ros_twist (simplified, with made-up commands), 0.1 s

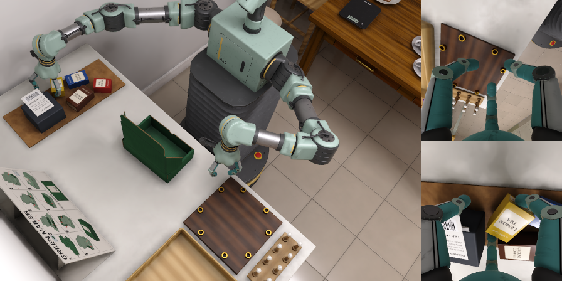R 638 -512 65, 15 -8 -98, -85 50 -17, 81, tips 0 -46 147, 43 25 147, -42 25 147. L 454 270 189, 8 4 -100, -62 -78 -8, 47, tips 0 31 146, 27 -16 147, -27 -16 147. Base. Camera 1044 561 1489, -43 -26 -86, -68 73 11

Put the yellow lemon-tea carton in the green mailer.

right_twist: {linear: {x: -0.049, y: 0.082, z: 0.166}, angular: {x: 0.08, y: 0.01, z: -0.55}}
right_gripper: {position: 0.066}
right_thumb: {thumb_x: 0.000, thumb_y: 0.000, thumb_z: 0.000}
right_index: {index_x: -0.002, index_y: -0.010, index_z: -0.001}
right_middle: {middle_x: 0.014, middle_y: -0.009, middle_z: -0.004}
left_twist: {linear: {x: 0.000, y: 0.000, z: 0.000}, angular: {x: 0.00, y: 0.00, z: 0.00}}
left_gripper: {position: 0.047}
left_thumb: {thumb_x: 0.000, thumb_y: 0.000, thumb_z: 0.000}
left_index: {index_x: 0.000, index_y: 0.000, index_z: 0.000}
left_middle: {middle_x: 0.000, middle_y: 0.000, middle_z: 0.000}
cmd_vel: {linear: {x: 0.000, y: 0.000}, angular: {z: 0.00}}
